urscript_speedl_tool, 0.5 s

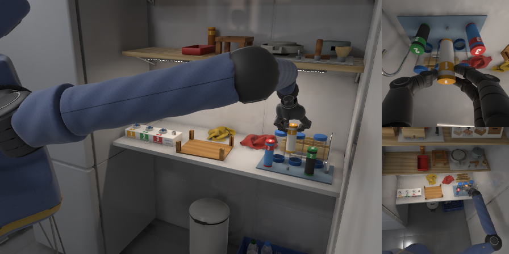R 438 439 1215, 34 74 57, -86 0 52, 30, tips 0 -26 175, 15 28 178, -15 26 177. Base. Camera 652, 0 34 94, 100 0 0

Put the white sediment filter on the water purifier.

speedl(in_tool([-0.042, 0.045, -0.062, -0.01, 0.00, -0.01]), a=5)
rq_move(229)
set_thumb([0.000, -0.003, 0.001])
set_index([0.000, 0.000, -0.002])
set_middle([0.000, 0.000, 0.000])
set_base([0.000, 0.000, 0.000])
